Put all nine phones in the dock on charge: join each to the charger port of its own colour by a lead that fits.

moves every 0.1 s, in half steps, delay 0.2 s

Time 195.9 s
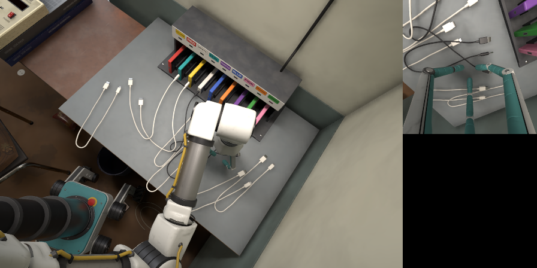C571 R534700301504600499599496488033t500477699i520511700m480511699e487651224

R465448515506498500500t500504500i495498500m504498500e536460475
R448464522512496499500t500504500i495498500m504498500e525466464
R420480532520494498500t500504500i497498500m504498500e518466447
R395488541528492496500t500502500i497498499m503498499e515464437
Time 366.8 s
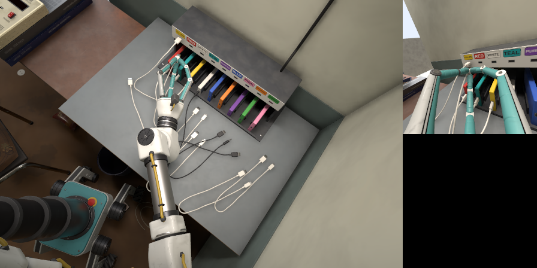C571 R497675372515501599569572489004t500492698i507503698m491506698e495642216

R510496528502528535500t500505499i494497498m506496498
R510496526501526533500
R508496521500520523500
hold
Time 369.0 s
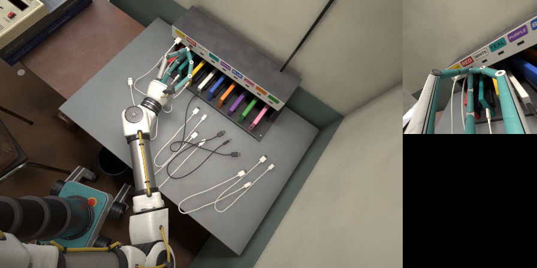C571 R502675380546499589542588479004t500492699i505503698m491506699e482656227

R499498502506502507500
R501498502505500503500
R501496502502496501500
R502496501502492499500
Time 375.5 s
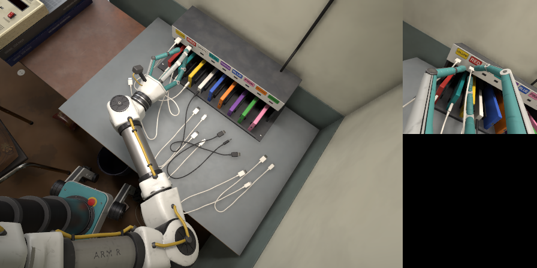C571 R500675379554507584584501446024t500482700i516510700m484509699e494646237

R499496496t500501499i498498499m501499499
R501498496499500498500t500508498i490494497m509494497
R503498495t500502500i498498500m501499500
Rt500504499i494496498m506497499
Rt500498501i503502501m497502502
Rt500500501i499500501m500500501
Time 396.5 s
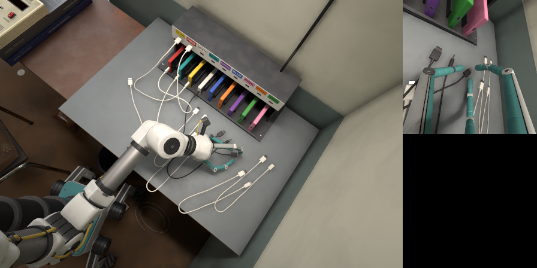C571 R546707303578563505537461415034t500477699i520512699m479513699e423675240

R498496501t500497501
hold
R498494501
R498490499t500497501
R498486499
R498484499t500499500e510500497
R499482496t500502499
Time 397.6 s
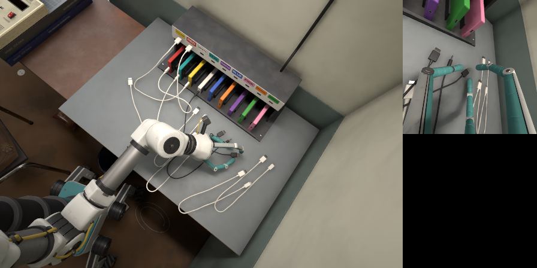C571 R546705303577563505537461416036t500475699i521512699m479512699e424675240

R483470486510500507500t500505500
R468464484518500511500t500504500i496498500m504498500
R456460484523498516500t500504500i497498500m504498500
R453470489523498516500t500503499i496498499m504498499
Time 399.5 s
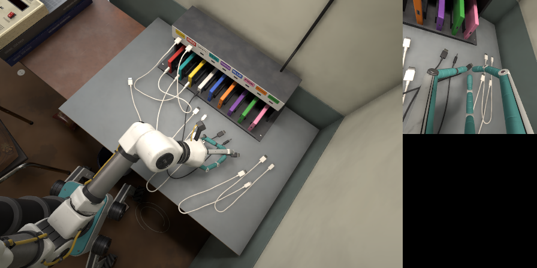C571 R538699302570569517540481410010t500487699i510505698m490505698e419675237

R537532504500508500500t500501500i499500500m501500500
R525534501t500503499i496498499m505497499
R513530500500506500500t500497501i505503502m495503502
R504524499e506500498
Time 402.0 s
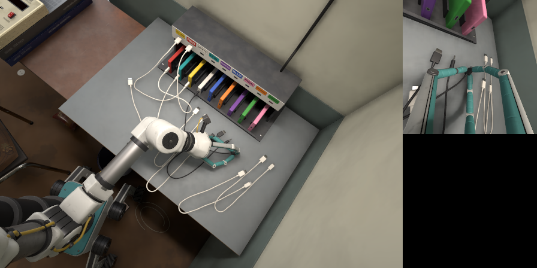C571 R545708304579561500529462412014t500486699i512507699m489506699e422675244

hold
Rm498500501
Rt500496502
Rt500495502m497500501
hold
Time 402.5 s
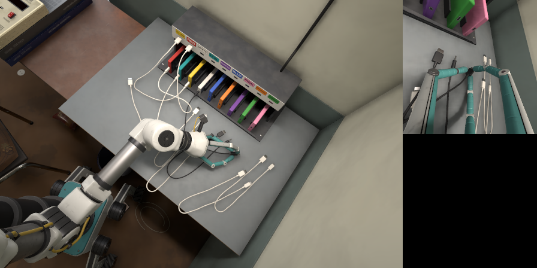C571 R545708304581558499528459413016t500487699i514508700m487508699e421675244

Rt500494502m497499501
Rt500493502
Rt500500501i497498500m501498500
Rt500504501i495497500m504497500
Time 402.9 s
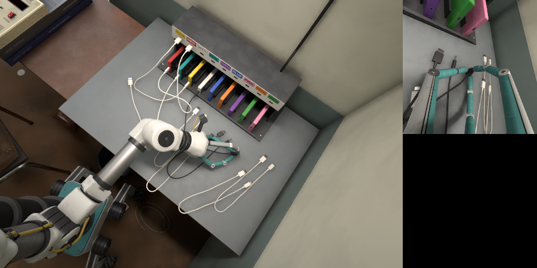C571 R545708305581558499528459413017t500487699i514508700m487508700e421675244

Rt500505500i495497500
R499500498t500502500i495497500m500499500
Rt500504498i494497497m505496497
Rt500507497i489496495m510492495
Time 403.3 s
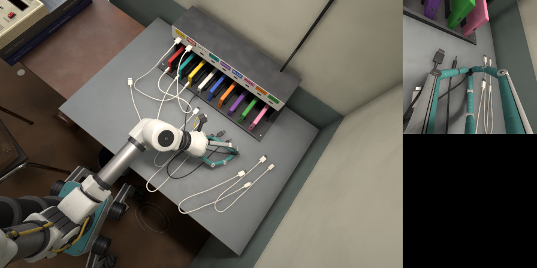C571 R545709305581558499528459413011t500490700i511506700m489507700e421675244

Rt500508497m511492496
R499496498t500504499i495502499m507494498
R498494499m506494498
R498492499i496503499m506493497
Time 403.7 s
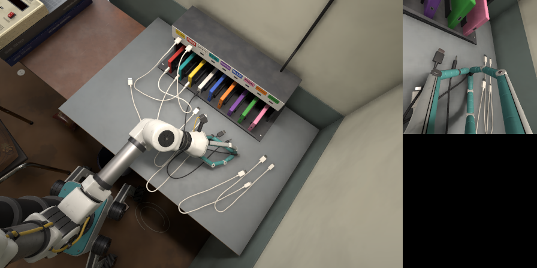C571 R545709305581559499528459413005t500492699i507502698m490507699e421675244

Rm508492496
R498494499
hold
hold
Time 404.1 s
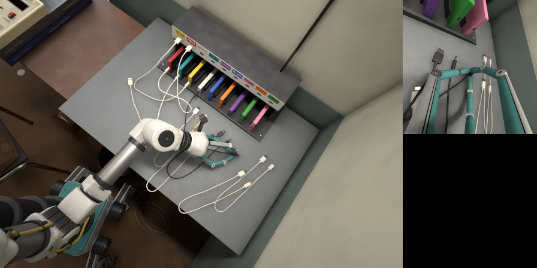C571 R545708305581559499528459413006t500492699i507503698m489507699e421675244

hold
R498492499
R498488499
R498482499
R498478499i496503500m508492497
R498474499
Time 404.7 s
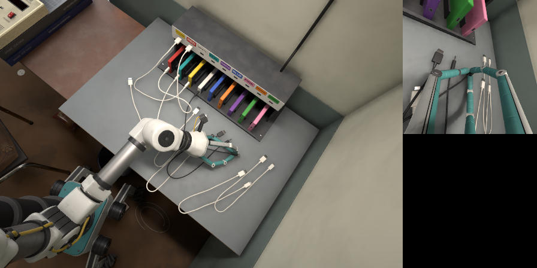C571 R545707305581559499528459413006t500492699i507503698m489507699e421675244

R498474501
R498476501i496498498m508495497e508500500
R498482499
hold
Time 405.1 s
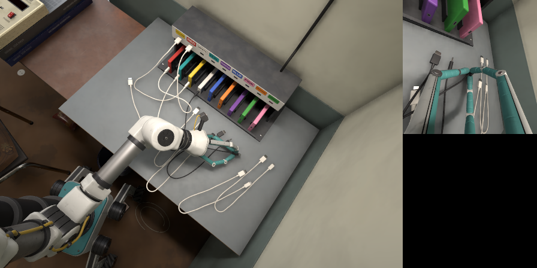C571 R545704305581559499528460413006t500492699i506503699m489507700e421675245

hold
hold
hold
hold
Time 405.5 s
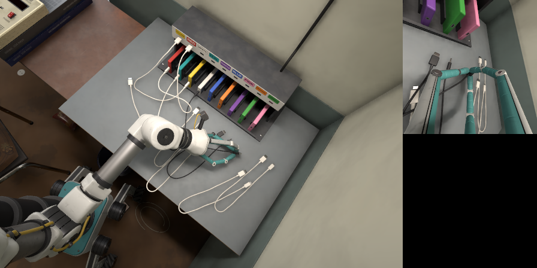C571 R545702305581559499528459413005t500492699i506502698m489507699e421675244

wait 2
R499504502488500503500
R499512504477500507500t500504498i496501499m507494497
R500522506467500508500
R500526506462500505500
R497522505467500501500
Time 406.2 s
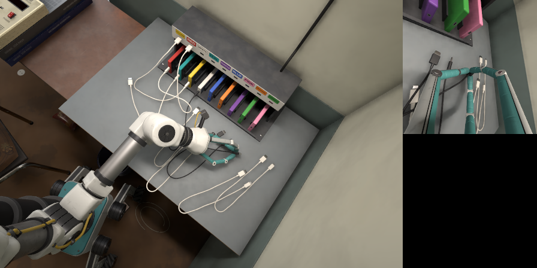C571 R545704305579560493530452417005t500493698i506502698m489507699e424675248

R497516505477500500500
R496510501487500500500
Rt500502499i497500499m506495498
R498500499500500500500t500501500i499500500m502498500
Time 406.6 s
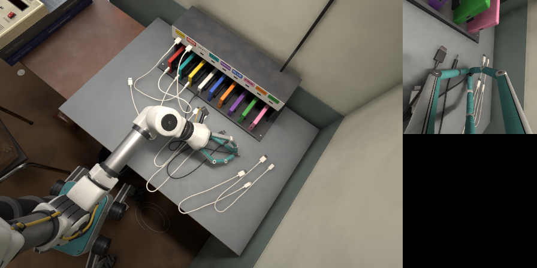C571 R545708305579560484530441425005t500493698i506502698m489507700e426674251

R498498501504500501500t500499500i501500500m499500500
R500496500506500500500t500499500i501501500m499501500
R500494500510500499500t500498500i502502500m499501499
R499494498510500499500t500497500i503502500m498501500
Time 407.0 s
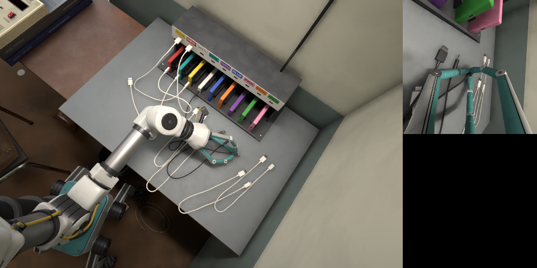C571 R545708305579560485530441425008t500491698i507502698m487508700e426674251

R499494498515500500500m498501500
R498494494523500500500t500497500i503502500
R498494492532500501500t500497501i503502501m501499500e487504469
R497494490540500501500i503503501e482504459
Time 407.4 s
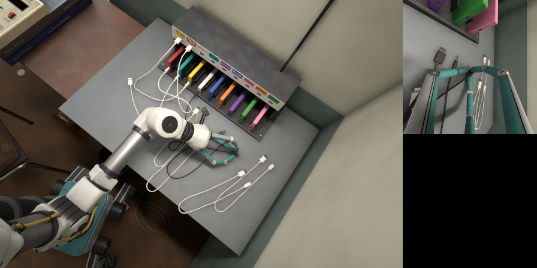C571 R545708305579561489530447420014t500488699i510504698m485509700e425675250

R497492490542500500500t500498501
R497494490540500501500t500499500
R498494492535500500500
R498494494525500499500
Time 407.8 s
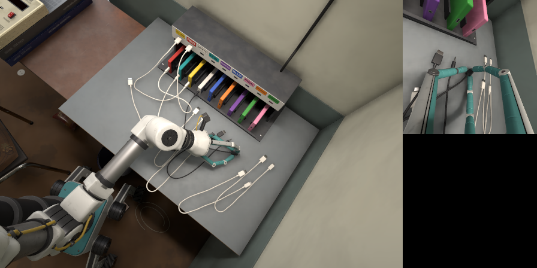C571 R545708305579562501530463412017t500485700i513507699m486508700e422675245

hold
hold
hold
R498498499
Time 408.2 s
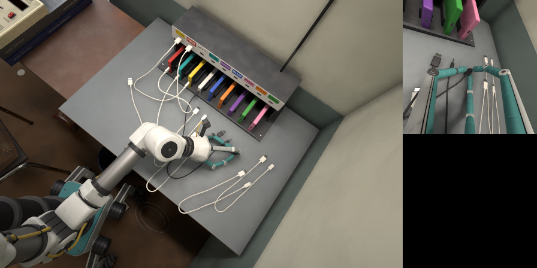C571 R545707305579561509530475408017t500485699i513507699m487508700e419675241

hold
hold
hold
hold
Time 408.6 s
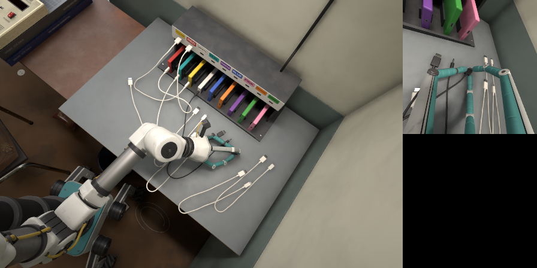C571 R545707305579561509530475408017t500485699i513507699m487508700e419675241

Rt500497500i503502501m498501500
Rt500493500i507504501m494503500
hold
Rt500496500
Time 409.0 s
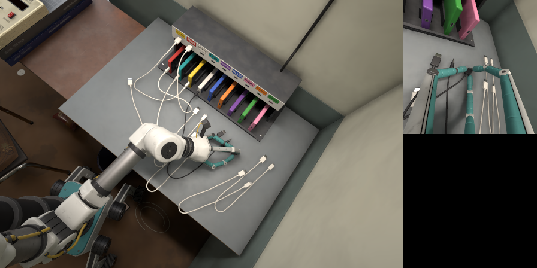C571 R545707305579561509530475408021t500483699i514508700m485509700e419675241

Rm496502500
hold
Rm496502500
R498496499m496501501
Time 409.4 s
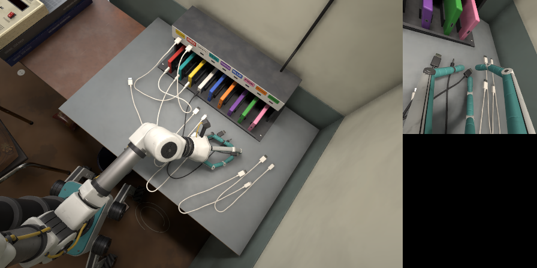C571 R545707305579561509530475408031t500478699i520511700m483511699e419675241

Rm496501501
R498494499m496501501
R498494499m496501501
R498492499
R498490499m497500501
R498484499
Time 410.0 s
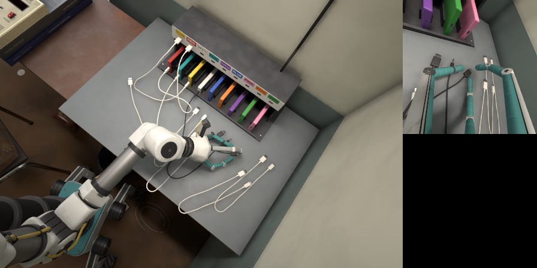C571 R545707305579561509530475408033t500478699i520511700m480512699e419675241

R498482499t500503500i496498499m502499500
R494478500494500502500t500505500i495497499m506498499
R488476501487500504500m506497499
R480472504478500509500t500503500m505497500e520500525
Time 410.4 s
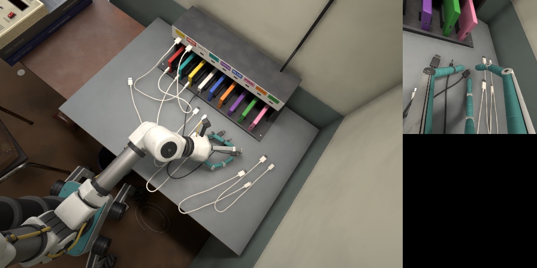C571 R545705304579561509530475408030t500479699i518510699m479511700e419675242

R473468506470500511500t500503499i496498499m504498499
R466468506466500512500t500507498i491495497m509495497
R460472507464500513500t500501500i499499500m502499499
R462478507466500512500t500498501i503502501m498501501
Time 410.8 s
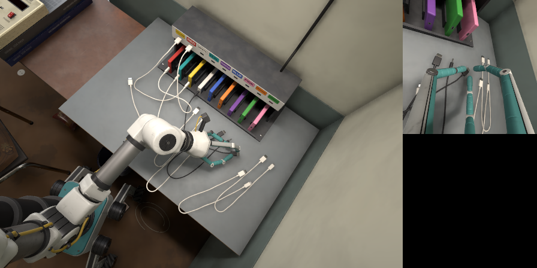C571 R542701305576565502531465412018t500484699i513507699m486508699e422675246

R467484508472500510500i505503502
R476488505479500506500
R484492503487500504500
hold
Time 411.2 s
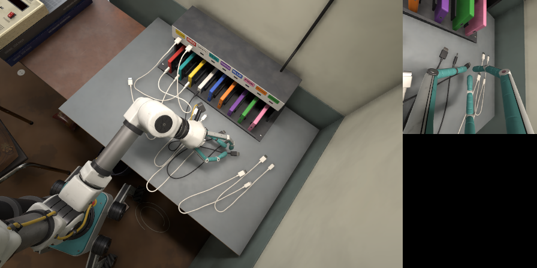C571 R537699305572569491534454418018t500484699i513508699m486508699e423674252

hold
hold
hold
hold
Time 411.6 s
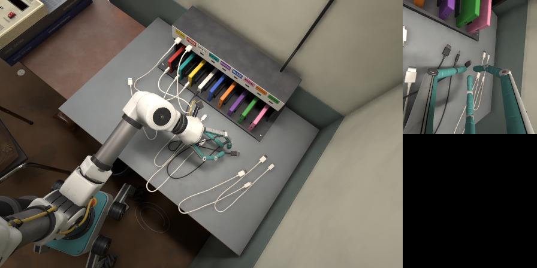C571 R535698306571570487535450421019t500484699i514508699m486508699e423674254

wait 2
R508500498i499500500m501500500
R520504498500502500500t500504499i494497498m506497498
R535512500500504500500t500502500i499499500m501499500
R542518500500506500500i498499500m501499500
R544528500500506500500t500505498i494497498m506497498e540498509
R537534499500506500500t500501500i499500500m501500500
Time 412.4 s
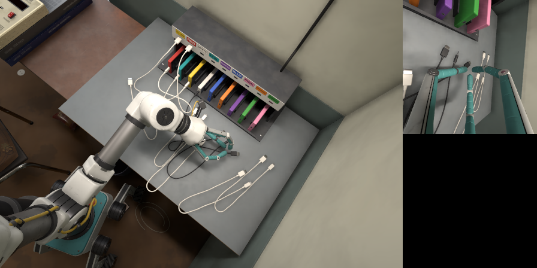C571 R538699305570570486534450421012t500487699i511506698m489506698e425674255

R525534499t500504499i496497499m505497499
R515530500500504500500t500497502i504502502m496502502
R504524501
R500516500
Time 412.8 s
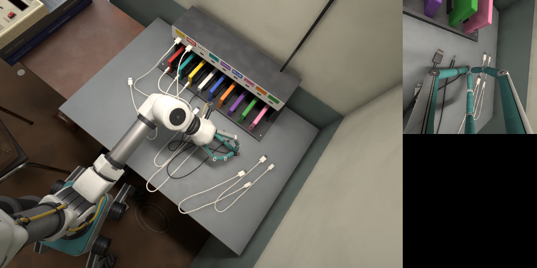C571 R545705305570570484532449420006t500490698i508504698m493504698e431674256

R498510499
hold
Rm497499501
hold
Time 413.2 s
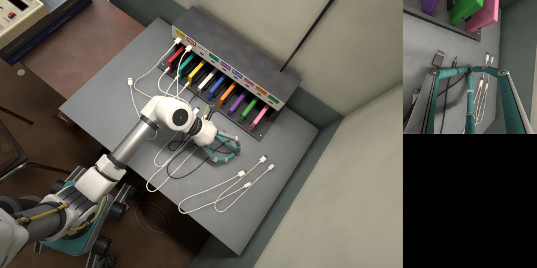C571 R545708305570570483531449419012t500487700i511506699m491508699e431674257

Rm495498502
Rm494497502
R499500498502500499500t500498500i503501500m491498502
R499500496504500499500m490499502
R500500494506500500500t500498500i502501500m489499502
R499502490508500500500m489499502
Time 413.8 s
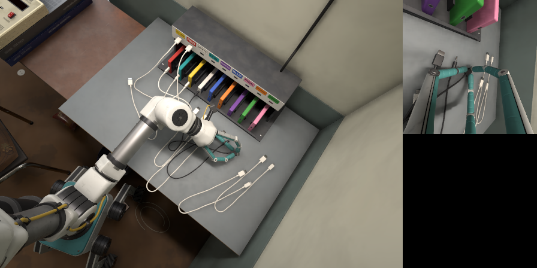C571 R545707306570569483530450419015t500485700i513507699m490508699e430674256

R499502488510500499500m489498502
R497504488513500496500m494498501
R497502488517500493500t500499500m499499500
R495504489517498489500m499499500
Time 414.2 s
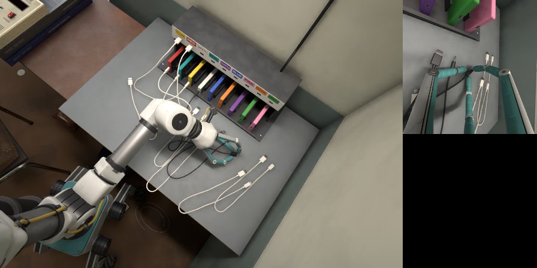C571 R546708305570570486530453417021t500485700i514508699m481507700e430674255

R495504489518498484500m499500501
R490508488515498479500m500500501
R488510489510500478500
R489510491507500481500
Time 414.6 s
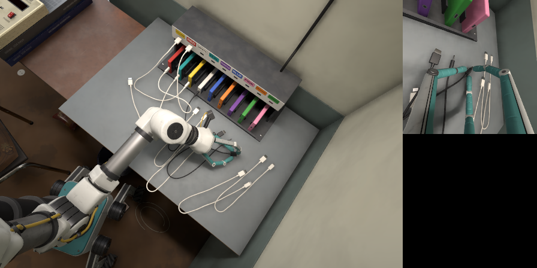C571 R545708304575566493528459413020t500484699i514508699m484507699e426675250

Rm498501501
hold
hold
Rt500498500m496501501
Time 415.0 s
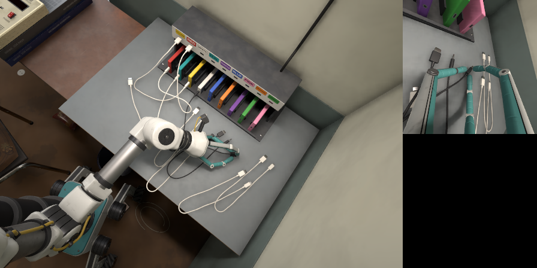C571 R545708303581558496524460411017t500485699i514508699m487507699e421675244

Rt500498501m496502501
hold
Rm495502501
Rt500497501
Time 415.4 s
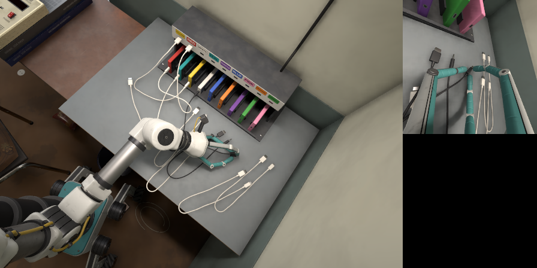C571 R545708303581558496524460411018t500485699i514508699m487508699e421675244

hold
hold
hold
R498502494t500496501m496500501
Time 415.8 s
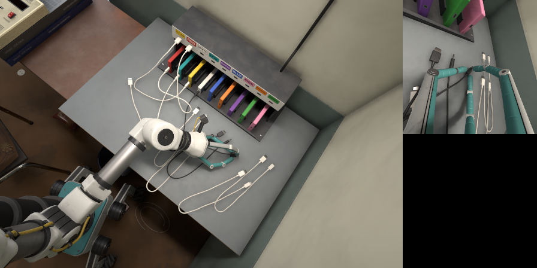C571 R545708303581558496524460411018t500485699i514508699m486508699e421675244

R498500492
R497500490
R497500490m496500501
R497500490
hold
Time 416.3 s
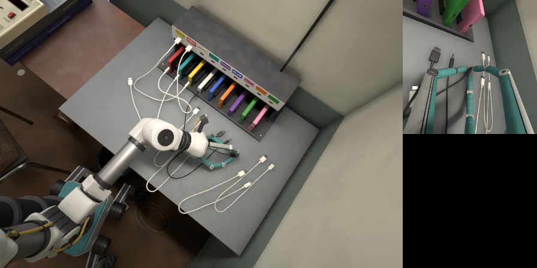C571 R545708303581558496524460411020t500483700i514508699m485508700e421675244

hold
Rt500499500m498501501
Rt500501500
hold
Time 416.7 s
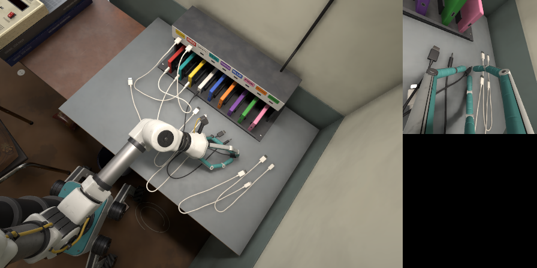C571 R545708302581558496524460411021t500482700i514508699m485508700e421675243

Rm499501500
hold
hold
R501498496505500509500m499500500e510500499
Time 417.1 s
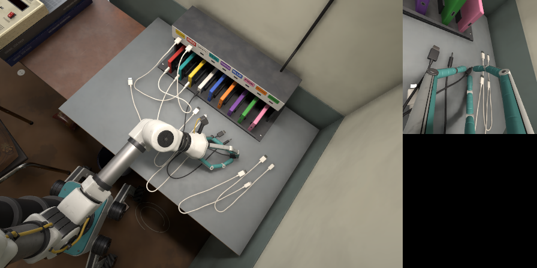C571 R545708302581558496524460411020t500483700i514508699m485508700e421675243

R503496495511500516500t500501500
R502494493521498521500
R502492493525498522500
R502492493529498521500m498499501
